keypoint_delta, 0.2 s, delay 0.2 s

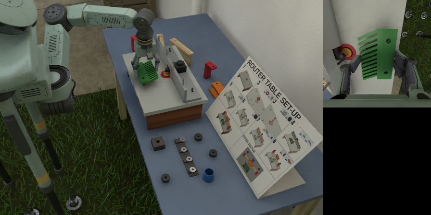R -64 861 1085, 0 100 1, -96 0 -30, 82. Base. Camera 1030, 0 71 70, 100 -1 0

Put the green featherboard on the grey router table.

R500510500491499497509499503 B500500500
